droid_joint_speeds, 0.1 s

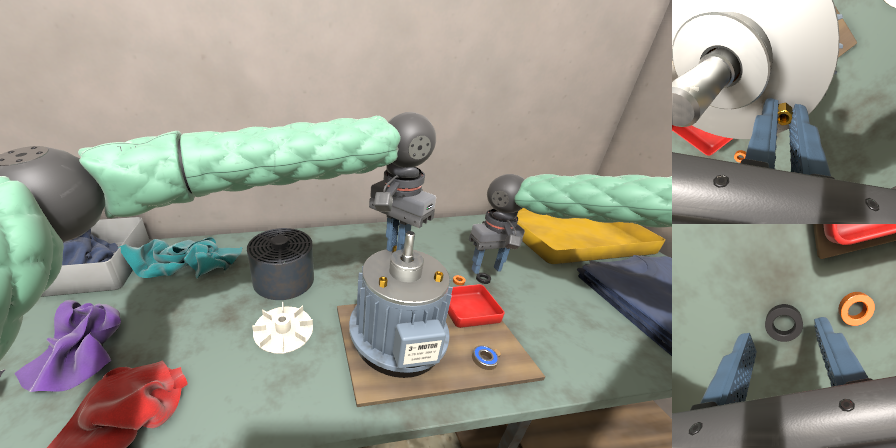R joints -41 100 27 106 93 -74 33, 640 -645 44, 0 0 -100, 22 98 0, 52. L joints 97 -4 -87 92 97 -92 30, 600 -338 208, 0 0 -100, 91 41 0, 12. Torso joints 624. Camera 146 -40 568, 81 -31 -50, -36 -93 0

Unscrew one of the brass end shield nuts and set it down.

[0.00, 0.00, 0.00, 0.00, 0.00, 0.00, 0.00, 0.53, 0.05, 0.00, -0.05, 0.00, 0.05, 0.05, 2.02, 1.00, 0.000]
